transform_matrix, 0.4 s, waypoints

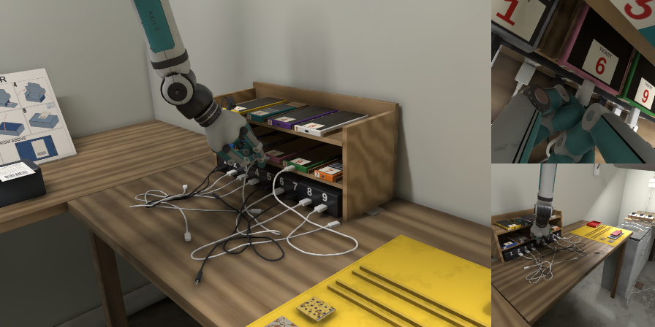R 683 110 83, 61 -16 -78, -22 -97 2, 3, tips 0 -4 139, -21 7 90, 3 13 147, 11 3 116, 9 -8 115. Base. Camera 165 -793 459, 45 83 -34, 86 -50 -7
matrix: 0.763 -0.224 0.606 0.683 -0.160 -0.974 -0.158 0.110 0.626 0.023 -0.780 0.083; gripper: 0.003; thumb: 0.000 -0.004 0.139; index: -0.021 0.007 0.090; middle: 0.003 0.013 0.147; ring: 0.011 0.003 0.116; little: 0.009 -0.008 0.115
base: 0.000 0.000 0.000

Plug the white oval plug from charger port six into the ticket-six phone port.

matrix: 0.766 -0.219 0.604 0.682 -0.208 -0.974 -0.088 0.111 0.608 -0.058 -0.792 0.083; gripper: 0.000; index: -0.020 0.006 0.093; middle: 0.005 0.007 0.146; ring: 0.009 -0.009 0.105; little: 0.014 0.003 0.103
